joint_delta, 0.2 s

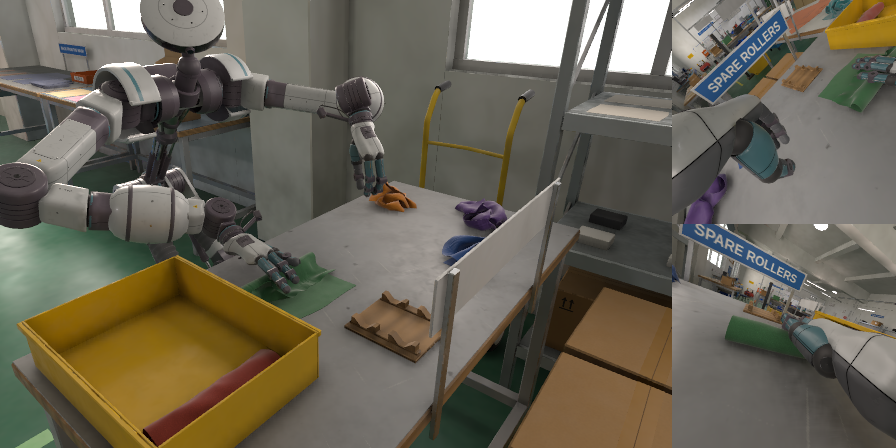R joints 97 61 -90 118 0 -67 107, 779 -264 815, 50 5 -86, 82 -34 46, 35, tips 72 128 91, 38 177 119, 6 190 126. L joints 110 38 -68 102 63 -76 36, 807 58 1003, 0 0 -100, -91 42 0, 30, tips 21 -33 153, 29 -83 155, 6 -83 155. Torso joints 369. Base. Camera 1516 -961 1465, -56 71 -42, 78 62 1

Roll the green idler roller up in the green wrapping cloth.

R507498485497495501510501t500500500i500500500m500500500 L500500500500500500500501t500500500i500500500m500500500 B500500500
